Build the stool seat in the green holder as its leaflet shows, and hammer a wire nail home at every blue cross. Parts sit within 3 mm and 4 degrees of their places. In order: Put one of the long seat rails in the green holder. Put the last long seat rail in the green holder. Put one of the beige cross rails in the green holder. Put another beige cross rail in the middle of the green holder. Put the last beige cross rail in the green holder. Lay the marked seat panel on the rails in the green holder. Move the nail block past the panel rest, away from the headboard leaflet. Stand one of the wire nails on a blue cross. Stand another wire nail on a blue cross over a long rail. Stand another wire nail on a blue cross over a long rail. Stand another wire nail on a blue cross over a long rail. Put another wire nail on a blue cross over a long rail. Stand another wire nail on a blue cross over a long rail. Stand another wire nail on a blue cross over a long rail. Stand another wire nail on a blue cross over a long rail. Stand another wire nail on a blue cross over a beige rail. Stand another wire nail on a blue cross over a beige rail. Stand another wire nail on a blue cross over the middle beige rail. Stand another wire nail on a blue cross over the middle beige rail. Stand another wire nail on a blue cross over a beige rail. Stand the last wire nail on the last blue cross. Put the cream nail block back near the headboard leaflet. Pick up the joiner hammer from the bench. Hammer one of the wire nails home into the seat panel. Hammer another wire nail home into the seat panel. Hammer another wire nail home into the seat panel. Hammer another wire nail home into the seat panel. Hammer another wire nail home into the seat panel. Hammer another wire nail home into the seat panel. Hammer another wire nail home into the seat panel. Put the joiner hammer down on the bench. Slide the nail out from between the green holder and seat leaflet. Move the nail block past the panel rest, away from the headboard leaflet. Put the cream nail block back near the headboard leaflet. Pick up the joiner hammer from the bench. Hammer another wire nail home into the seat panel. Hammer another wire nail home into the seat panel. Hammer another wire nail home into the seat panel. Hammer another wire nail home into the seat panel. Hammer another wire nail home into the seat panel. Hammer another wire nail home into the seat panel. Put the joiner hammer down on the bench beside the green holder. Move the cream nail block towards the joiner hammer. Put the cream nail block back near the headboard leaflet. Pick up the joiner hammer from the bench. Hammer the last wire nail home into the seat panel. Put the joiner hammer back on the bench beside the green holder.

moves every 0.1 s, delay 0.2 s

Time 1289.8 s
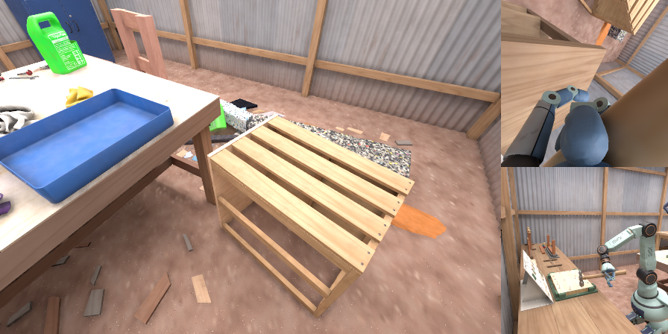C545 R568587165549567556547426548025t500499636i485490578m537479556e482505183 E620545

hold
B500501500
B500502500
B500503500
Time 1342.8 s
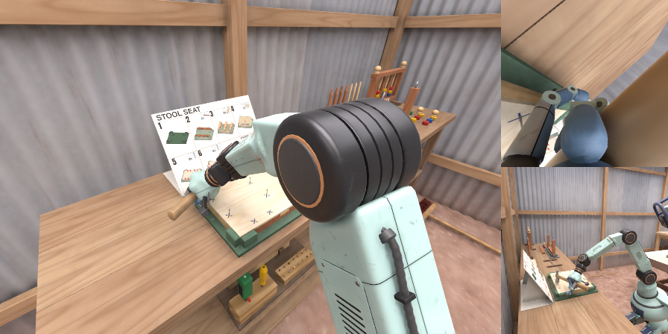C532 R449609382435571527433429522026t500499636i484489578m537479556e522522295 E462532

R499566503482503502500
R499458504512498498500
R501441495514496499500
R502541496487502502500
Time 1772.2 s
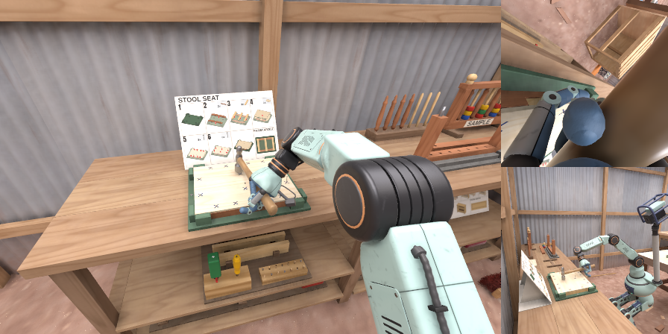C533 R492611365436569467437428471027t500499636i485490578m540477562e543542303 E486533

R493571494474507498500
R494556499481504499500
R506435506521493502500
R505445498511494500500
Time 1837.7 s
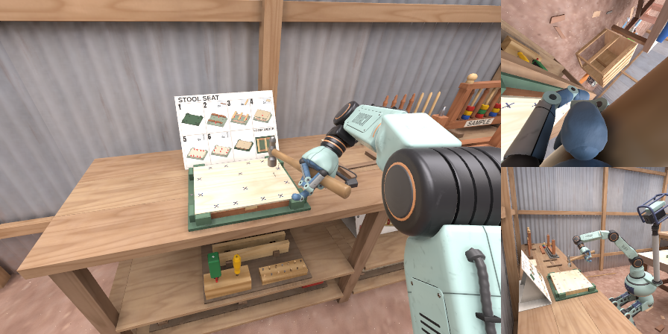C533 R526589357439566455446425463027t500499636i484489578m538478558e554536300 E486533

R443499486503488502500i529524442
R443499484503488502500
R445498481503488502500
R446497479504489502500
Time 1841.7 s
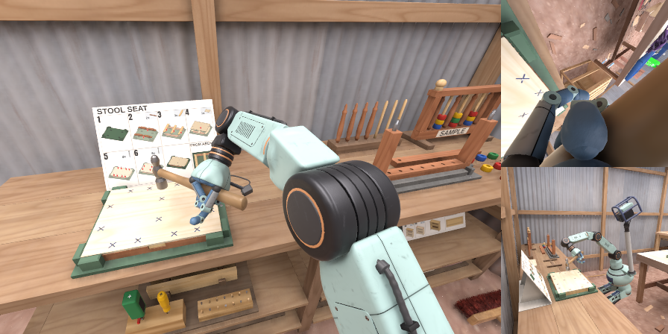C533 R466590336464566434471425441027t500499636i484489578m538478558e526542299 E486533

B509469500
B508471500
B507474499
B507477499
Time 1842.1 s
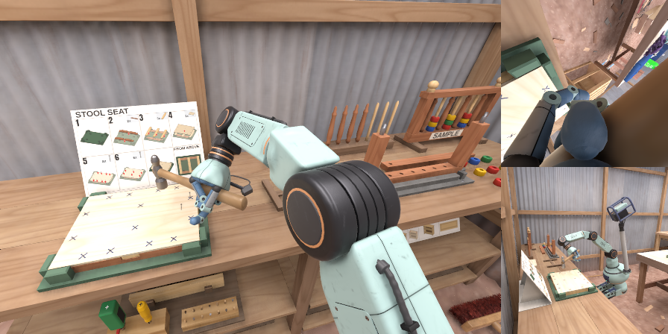C533 R466590336464566434471425441027t500499636i484489578m538478558e526542299 E486533

B506480500
B505483500
B504485500
Rm443527460 B503488500
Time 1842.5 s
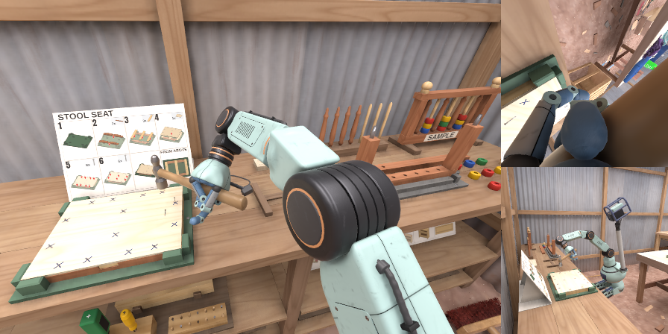C533 R466590336464566434471425441027t500499636i484489578m538478558e526542299 E486533

B503492500
B502495500
B499502500
B497510500
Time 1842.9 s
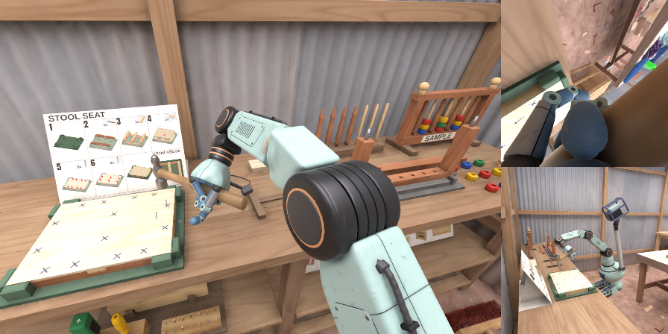C533 R466590336464566434471425441027t500499636i484489578m538478558e525542299 E486533

B496512500
hold
hold
hold
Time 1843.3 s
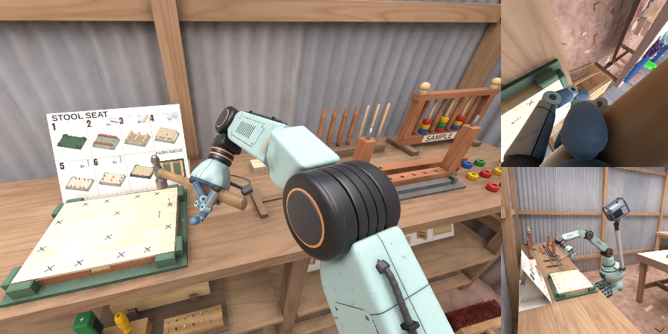C533 R466590336464566434471425441027t500499636i484489578m538478558e526542300 E486533

hold
Rm444527460
hold
hold
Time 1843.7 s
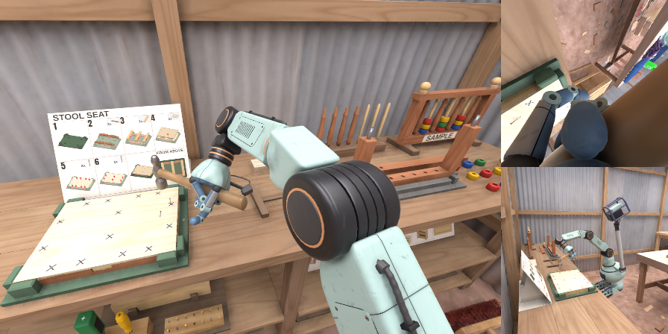C533 R466590336464566434471425441027t500499636i484489578m538478558e526542299 E486533

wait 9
Rm444528460
hold
E515503
E542511
E575519
E596525
E599525
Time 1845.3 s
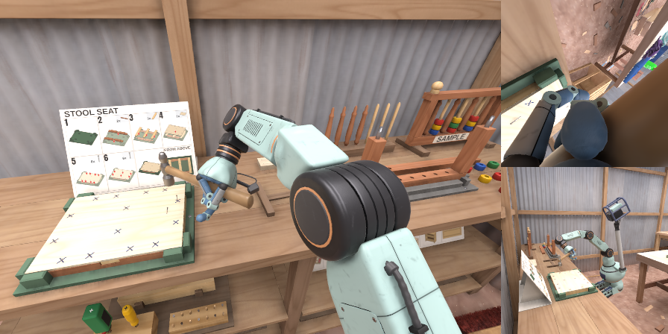C534 R473590338460566436468425443027t500499636i484489578m538478558e530542298 E490534

E578520
E546512
hold
hold
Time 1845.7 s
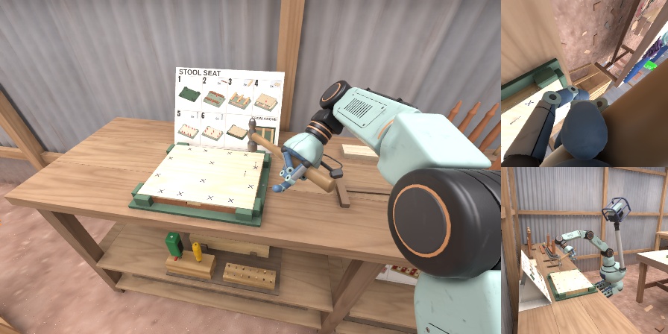C539 R517588342439566456448425460027t500499636i484489578m538478558e555540282 E512540

hold
hold
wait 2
R502509501
R504519502503500501500
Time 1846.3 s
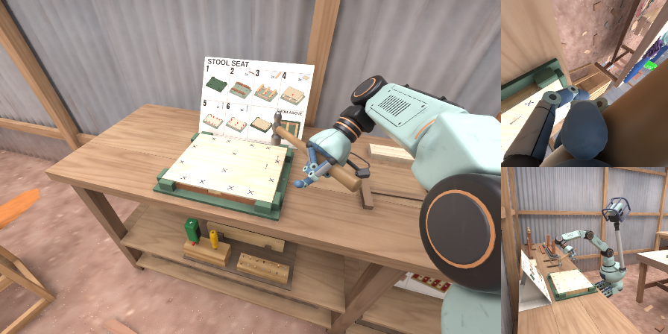C541 R525587340436566461445425463027t500499636i484489578m538478558e558540278 E517541

R505522503
R505519502504500501500
R503511501
hold
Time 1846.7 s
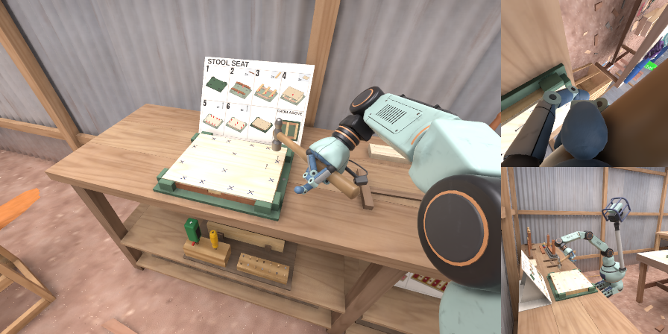C541 R526593341435565461446424463027t500499636i484489578m538478558e559541280 E517541

hold
hold
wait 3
R502448500522495503500
R504415500535492504500
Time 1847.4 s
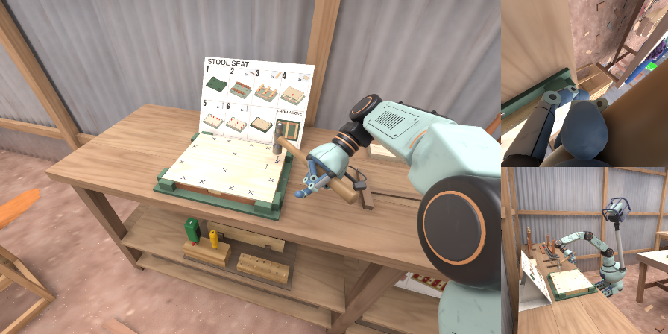C541 R527597341435566462446425462027t500499636i484489578m538478558e559542280 E517541

R503490495509498500500
R500593497474506497500
R499548503487503499500
R501426503525495503500
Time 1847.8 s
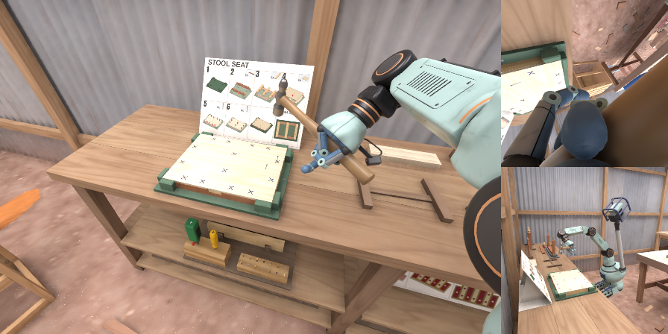C540 R528582342435571474451434443027t500499636i484489578m538478558e559533274 E517541

R500440496520496502500
R499561496482504498500
R499574504478505498500
R501458503515497502500
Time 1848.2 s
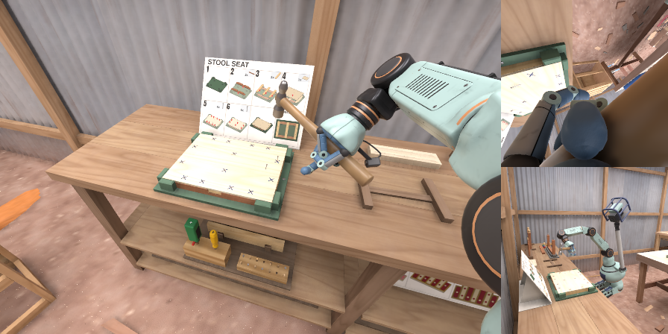C540 R528580342435572475451435441027t500499636i484489578m538478558e559532273 E517541

R502420497527495502500
R500521495496502498500
R499587502474506497500
R500500504501499501500
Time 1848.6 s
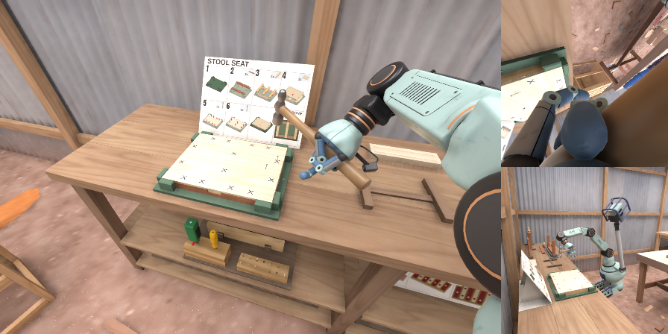C540 R528580342435571475451435442027t500499636i484489578m538478558e559532273 E517541

R502414501530494504500
R500483495508499500500
R499587498474506497500
R500535505490502499500
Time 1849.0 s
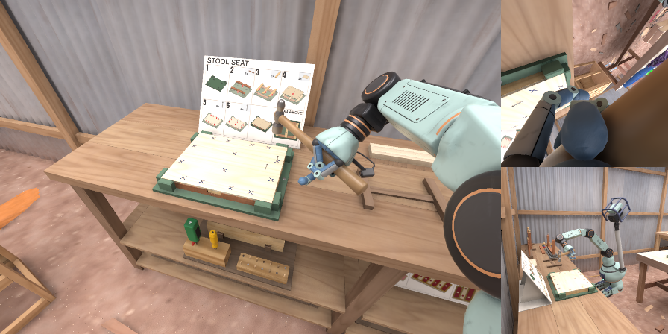C540 R528581342434571473452434443027t500499636i484489579m538478558e559533273 E517541

R502420503527495503500
R500451496516497501500
R499572496479504497500
R499566504480504498500
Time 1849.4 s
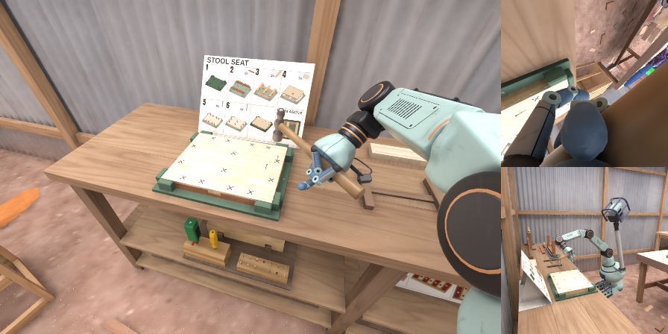C541 R528583342434570472451432445027t500499636i484489579m538478557e559533272 E517541

R501447503518497503500
R502427497524496502500
R500537495490502498500
R498597502471506497500
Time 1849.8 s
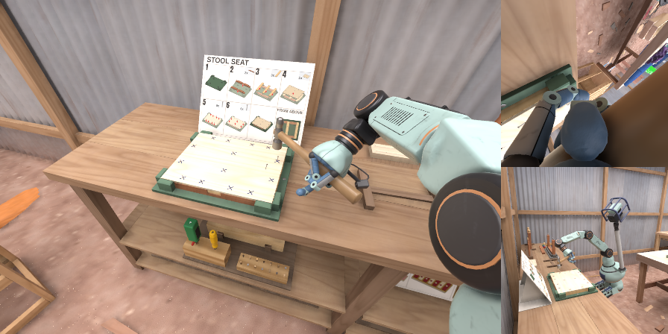C541 R528588341434569470451430449027t500499636i484489578m538478557e559535273 E517541

R500534504490502499500
R502467501511498501500
R500479501506499500500
R500506501499500499500
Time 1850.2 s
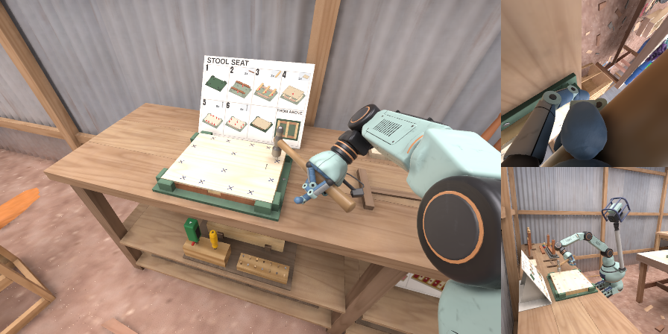C541 R528601341434566464448425459027t500499636i484489578m538478557e560541279 E517541

R500512500497500500500m444527460
R500506499498500500500
hold
hold
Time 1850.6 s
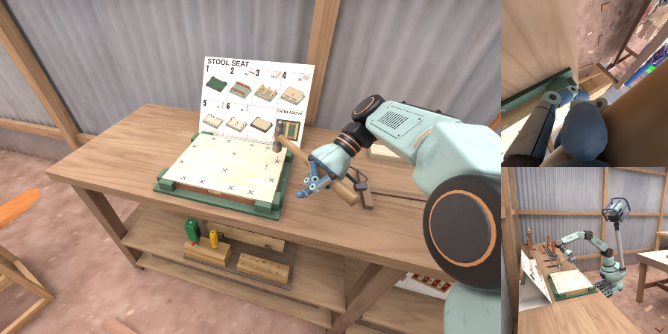C541 R528598341435566463448426458027t500499636i484489578m538478557e560541279 E517541

hold
hold
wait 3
R501450501521497503500
R501420501531494504500
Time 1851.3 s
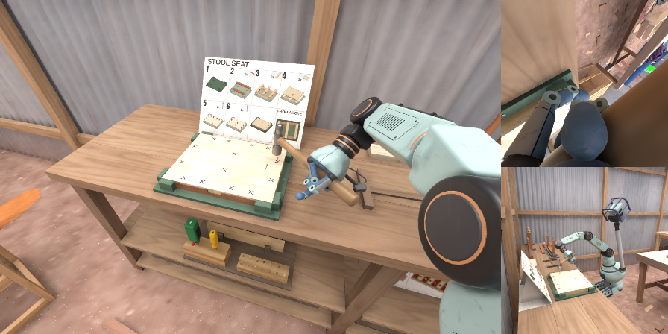C541 R528599341435566462448425459027t500499636i484489579m538478557e560542280 E517541

R500494495506499500500
R498593496473506496500
R500546503487503499500
R502423504526495503500
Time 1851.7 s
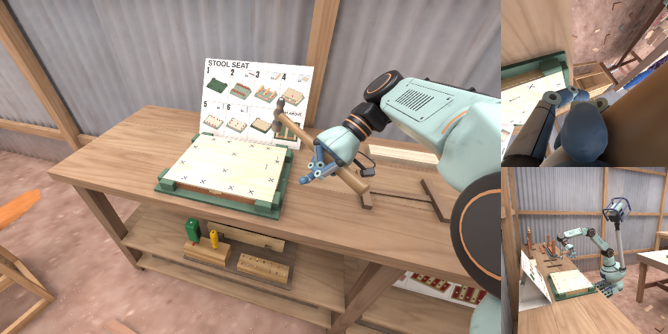C540 R528593341435569468450430450027t500499636i484489579m538478557e559534274 E517541

R500444497517497501500
R498563495480504497500
R499573503478504498500
R502458504515497502500
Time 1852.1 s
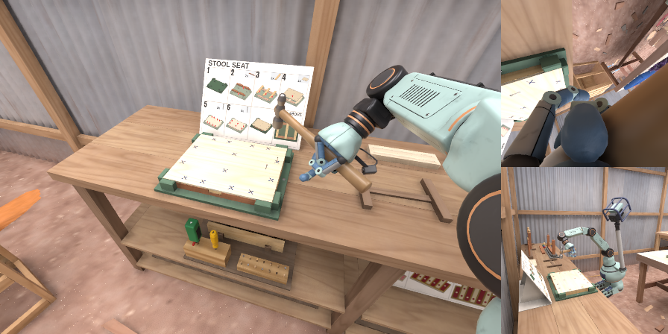C540 R528588342435570472450432446027t500499636i483489579m538478557e559533273 E517541

R502423497524495502500
R500521495493502498500
R498586500473506497500
R500498504502499501500
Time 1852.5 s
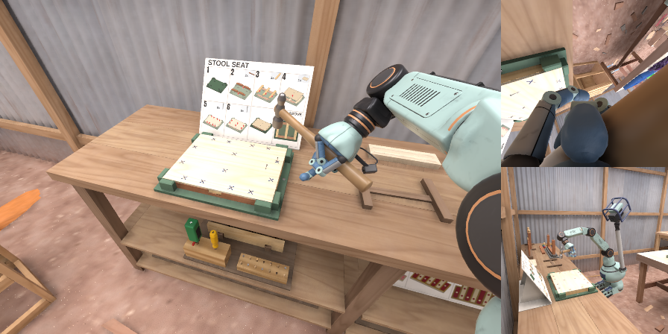C540 R528585342435571473451433444027t500499636i483489579m538478557e559533274 E517541

R503415501529494503500
R500486496504499499500
R498587497473506496500m445527461
R499534504490502500500
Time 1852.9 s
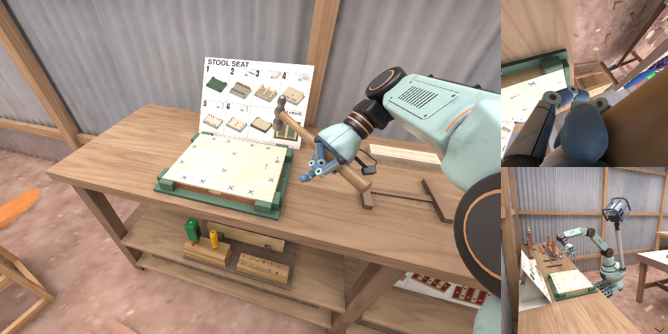C540 R528582342434571475452435442027t500499636i484489578m538478557e560533274 E517541

R502418504527494504500
R500454497512496500500
R499571495476505496500
R499565502480504498500
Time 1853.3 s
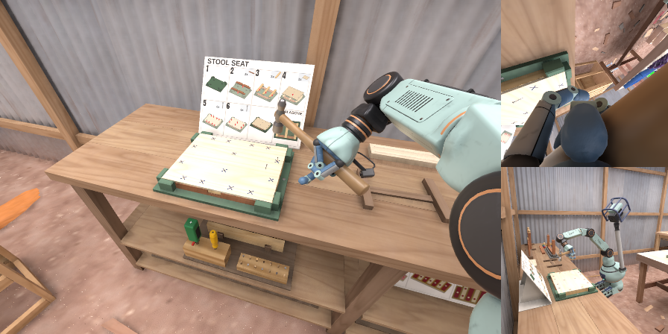C540 R528582342434571475452435442027t500499636i483489578m538478557e560534274 E517541

R502444504519496503500
R501431498521495502500
R499537495488502498500
R498582500474505497500
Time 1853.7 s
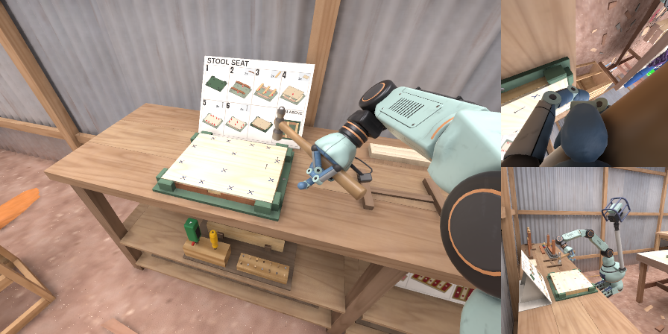C541 R528584342434570473451433444027t500499636i483489578m537478557e560536275 E517541

R501486503505499501500
R503418500527495502500
R500497496501500499500
R498588497472506496500
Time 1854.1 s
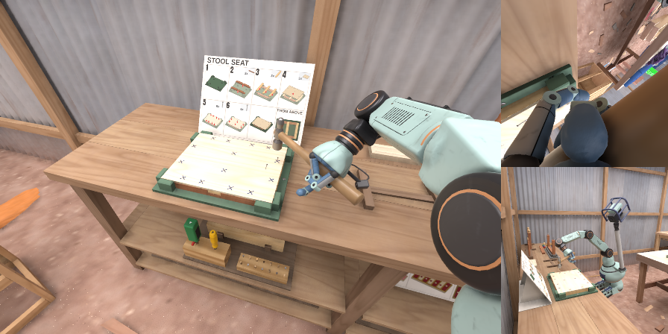C541 R528596341434567466449427454027t500499636i484489579m538478557e560538276 E517541

R500523504494501500500
R503415504529494504500
R499466497508497500500
R498579495473505496500
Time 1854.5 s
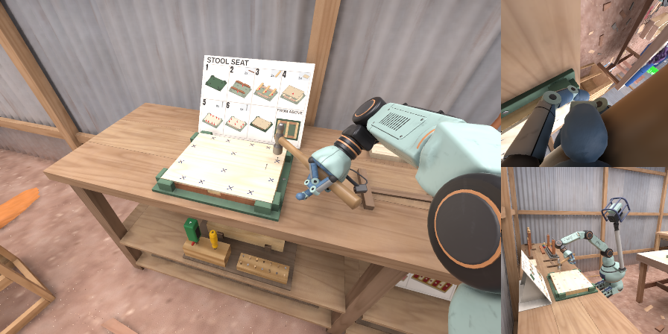C541 R528599340434567465448426456027t500499636i484489579m537478557e560539276 E517541

R499556502482503498500
R502434504522495503500
R500438498518496501500m444526461
R499549495484503497500
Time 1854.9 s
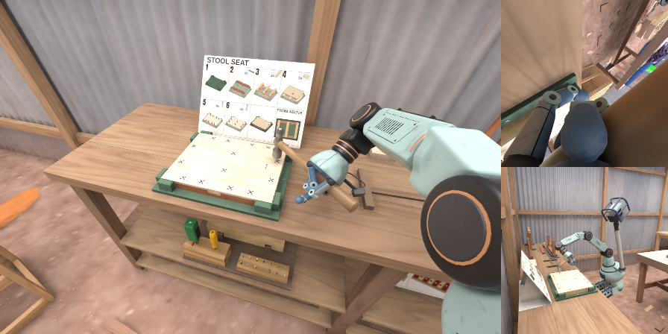C541 R528598341435567465449427455027t500499636i484489579m537478557e560541278 E517541

R499578500475505497500
R501473504509498502500
R502423499523495502500
R500511496495501498500
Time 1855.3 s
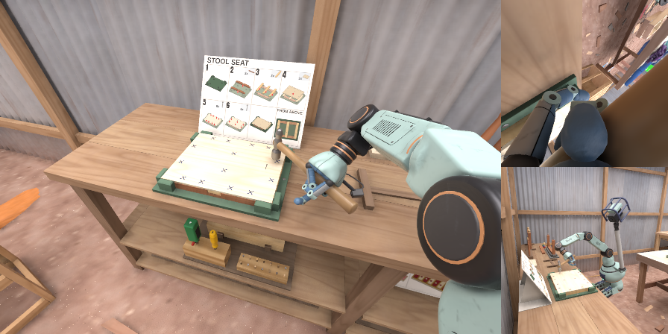C541 R528601340435566463448426458027t500499636i484489579m537478557e559542279 E517541

R499587497472506496500i529524442
R500511503497500501500
R503415503528494503500
R499476498506499500500
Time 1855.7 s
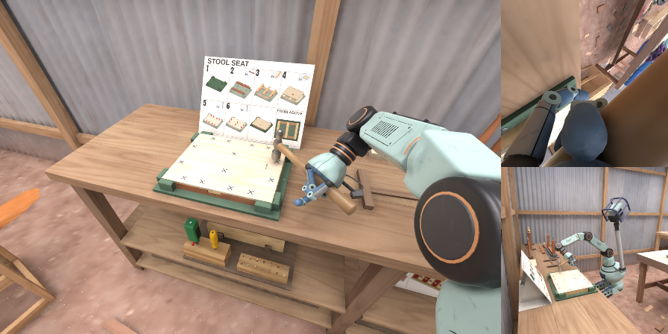C541 R528604340435565462448424461026t500499636i484489578m537478557e559543280 E517541

R498585495472506496500i529524442
R499570502477504498500
R501476505508499502500
R500462500507497500500
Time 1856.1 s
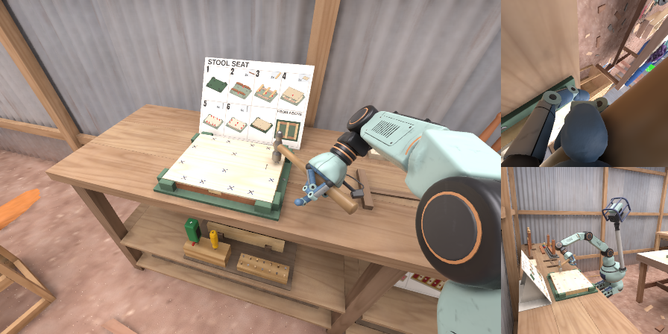C541 R527607340434564461448423462026t500499636i484489577m538478559e559542280 E517541

R500490501500499499500
R500510501496500499500
R500508499497500500500
R500503499
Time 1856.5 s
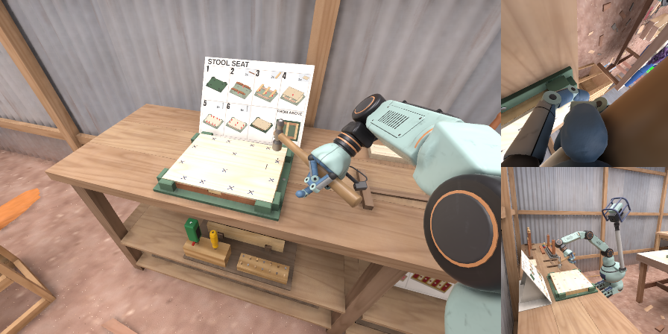C541 R528599342435567464448426457026t500499636i484489578m538478557e560540278 E517541

hold
R501499501503501501500i529523442
hold
R501498500504500500500
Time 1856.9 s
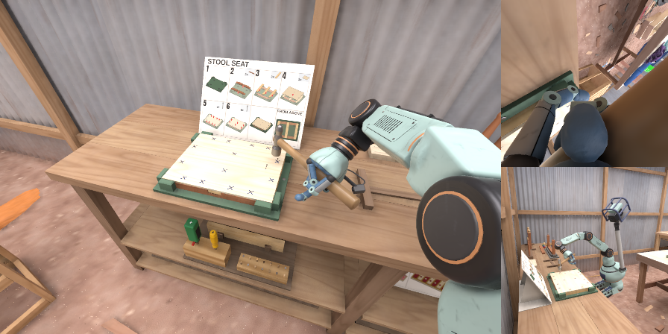C541 R528600341435566462448425459026t500499636i484489578m538478557e560542280 E517541

hold
hold
hold
R501459503517497500500
